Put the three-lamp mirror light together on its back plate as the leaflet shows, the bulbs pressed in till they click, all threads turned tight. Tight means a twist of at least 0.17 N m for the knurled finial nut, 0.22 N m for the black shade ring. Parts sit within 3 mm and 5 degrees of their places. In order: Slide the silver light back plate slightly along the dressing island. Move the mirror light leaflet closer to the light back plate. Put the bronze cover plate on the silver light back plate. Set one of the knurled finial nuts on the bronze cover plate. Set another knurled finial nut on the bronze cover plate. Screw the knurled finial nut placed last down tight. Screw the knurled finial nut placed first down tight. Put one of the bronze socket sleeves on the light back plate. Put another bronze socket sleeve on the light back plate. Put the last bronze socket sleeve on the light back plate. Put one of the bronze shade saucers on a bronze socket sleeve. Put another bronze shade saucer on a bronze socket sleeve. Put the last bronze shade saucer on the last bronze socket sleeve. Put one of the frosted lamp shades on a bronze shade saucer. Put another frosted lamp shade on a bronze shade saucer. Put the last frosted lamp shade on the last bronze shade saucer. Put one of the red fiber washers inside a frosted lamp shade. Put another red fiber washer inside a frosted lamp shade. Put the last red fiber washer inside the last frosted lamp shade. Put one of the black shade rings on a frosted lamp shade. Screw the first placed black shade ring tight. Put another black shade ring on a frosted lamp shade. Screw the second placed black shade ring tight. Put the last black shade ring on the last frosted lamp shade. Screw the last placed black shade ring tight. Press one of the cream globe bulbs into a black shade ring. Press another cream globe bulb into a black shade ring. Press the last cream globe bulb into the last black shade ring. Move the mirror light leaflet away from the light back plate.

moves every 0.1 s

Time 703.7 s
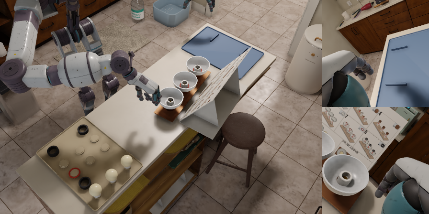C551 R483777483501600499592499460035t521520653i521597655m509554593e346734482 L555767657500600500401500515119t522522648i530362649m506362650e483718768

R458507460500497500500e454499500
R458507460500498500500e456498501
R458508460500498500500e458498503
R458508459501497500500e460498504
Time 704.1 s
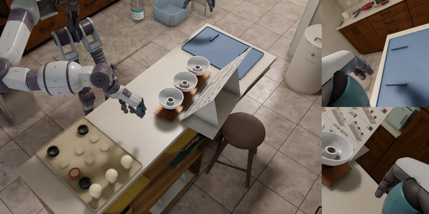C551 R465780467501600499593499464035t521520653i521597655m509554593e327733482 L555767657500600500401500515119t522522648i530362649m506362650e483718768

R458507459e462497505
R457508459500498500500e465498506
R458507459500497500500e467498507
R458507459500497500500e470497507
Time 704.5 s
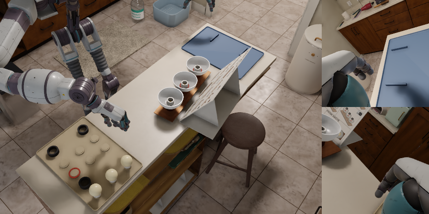C551 R447783450501600500595499468035t521520653i521597655m509554593e312732485 L555767657500600500401500515119t522522648i530362649m506362650e483718768

R458509460500498500500e473498507
R458508460500498500500e475499507
R458507459500498500500e478499507
R458508459500498500500e482500506
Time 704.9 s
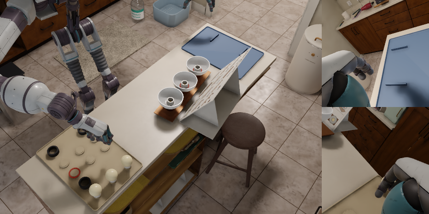C551 R430787433502600500596498471035t521520653i521597655m509554593e302732488 L555767657500600500401500515119t522522648i530362649m506362650e483718768

R457507459500498500500e484499506
R458509460500497500500e488501505
R458507460499497500500e490501504
R461508463e494502502
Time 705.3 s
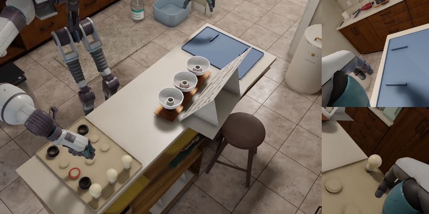C551 R412790417502600499597498475035t521520653i521597655m509554593e297732490 L555767657500600500401500515119t522522648i530362649m506362650e483718768

R466506467500498500500e498503501
R476503476e500501500
R485502485
R493502493
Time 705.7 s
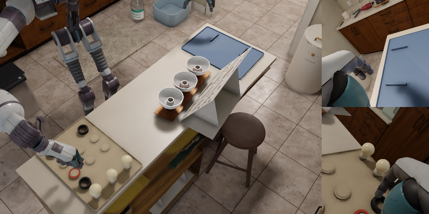C551 R403791408503600500597497477035t521520653i521597655m509554593e296733491 L555767657500600500401500515119t522522648i530362649m506362650e483718768

hold
R500500500
hold
R500502500
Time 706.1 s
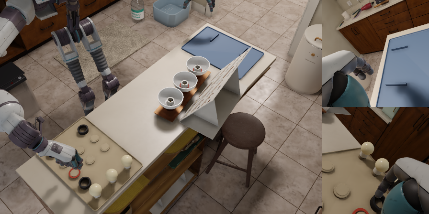C551 R403791408502600500597498476035t521520653i521597655m509554593e296733491 L555767657500600500401500515119t522522648i530362649m506362650e483718768

R500511501
R501520501
R501525501
R501524501
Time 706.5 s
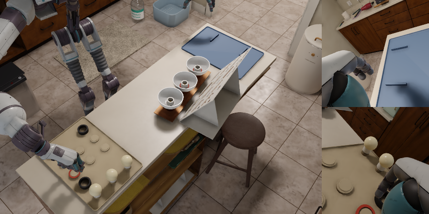C551 R403798408502600500597498476035t521520653i521597655m509554593e297735491 L555767657500600500401500515119t522522648i530362649m506362650e483718768

R501521501
R500518501
R500515500
R499515500
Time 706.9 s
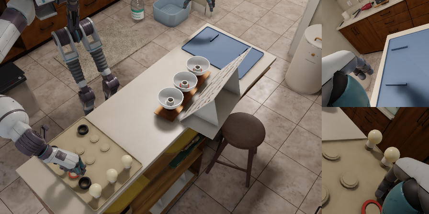C551 R403806408502600500597498476035t521520653i521597655m509554593e298739491 L555767657500600500401500515119t522522648i530362649m506362650e483718768

R500509500
R500503500
R500502500
hold
Rt500502500i500497500
Rt500505500i500494500
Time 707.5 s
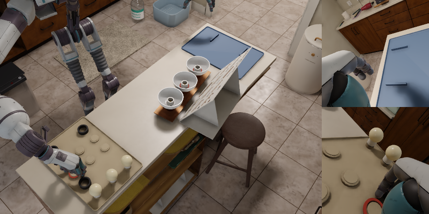C551 R403808408502600500597498476035t521519653i521596655m509554593e298740491 L555767657500600500401500515119t522522648i530362649m506362650e483718768

Ri500494500
Rt500505500i500495500
Rt500505500
Rt500505500
Rt500502500i500497500
Ri500496499m500500499
hold
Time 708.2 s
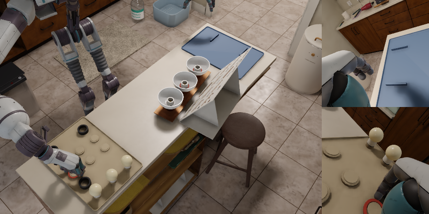C551 R403808408502600500597498476031t521520654i522590655m509554592e298739491 L555767657500600500401500515119t522522648i530362649m506362650e483718768

Rt500507499i500499499m500500501
Rt500509499m500500501
Rt500510499
Rt500503500i500498500m500500499
Rt500501500
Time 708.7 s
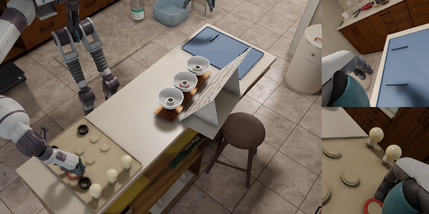C551 R403808408502600500597498476029t521523653i522591655m509554593e298739491 L555767657500600500401500515119t522522648i530362649m506362650e483718768

R501500500m500500498
R501498500
R500492500e498493499
R500485500
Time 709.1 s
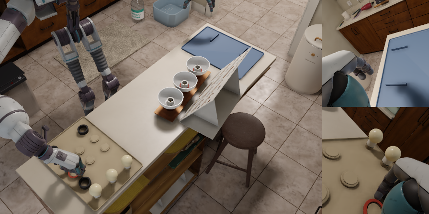C551 R403806408502600500597498476030t521522654i522590655m509554591e298739491 L555767657500600500401500515119t522522648i530362649m506362650e483718768

R500482500
R500487501
R500492499
R500497499
